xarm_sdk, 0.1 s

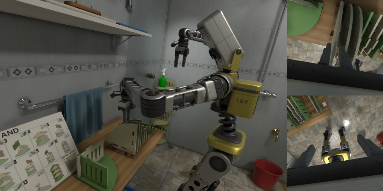R 348 -77 520, 0 0 -100, 0 -100 0, 110. L 424 349 220, 0 -1 -100, 22 -98 1, 21. Base. Camera -108 928 602, 57 -77 -28, -79 -61 8
right.set_servo_cartesian([348.0, -77.5, 520.4, -180.0, 0.0, 0.0])
right.set_gripper_position(850)
left.set_servo_cartesian([423.6, 349.5, 220.2, 179.7, 0.0, 12.8])
left.set_gripper_position(164)
base.move(0.0, 0.0, 0.0)

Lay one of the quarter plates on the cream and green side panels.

right.set_servo_cartesian([348.2, -77.3, 520.6, -180.0, 0.0, 0.0])
left.set_servo_cartesian([423.6, 349.5, 192.2, 179.7, 0.0, 12.8])
